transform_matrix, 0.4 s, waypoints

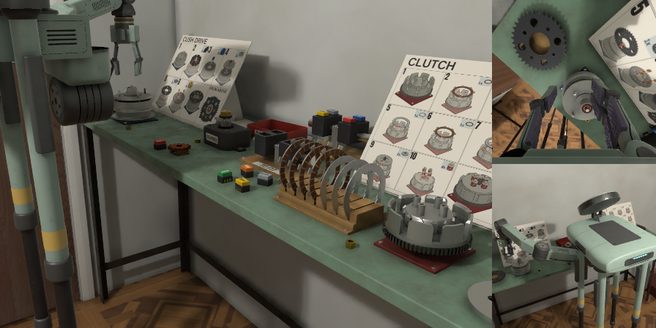R 548 513 157, 0 -1 -100, 76 -65 0, 59. Base. Camera -90 -1032 356, 57 76 -31, 81 -59 1
matrix: 0.653 0.757 0.000 0.548 0.757 -0.653 -0.005 0.513 -0.004 0.004 -1.000 0.157; gripper: 0.059
base: 0.000 0.000 0.000

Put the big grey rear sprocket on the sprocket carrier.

matrix: 0.576 0.817 0.000 0.571 0.817 -0.576 0.004 0.595 0.003 -0.002 -1.000 0.127; gripper: 0.060
